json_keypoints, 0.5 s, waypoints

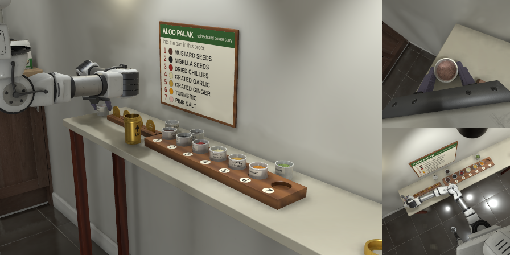R 692 530 33, 41 44 -80, 73 -68 0, 50. Camera 27 -1226 536, 51 81 -31, 85 -53 0
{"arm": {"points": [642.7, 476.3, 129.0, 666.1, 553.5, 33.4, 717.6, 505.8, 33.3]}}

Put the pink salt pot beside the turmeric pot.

{"arm": {"points": [644.0, 462.3, 186.1, 673.0, 535.2, 90.5, 716.1, 493.1, 90.4]}}
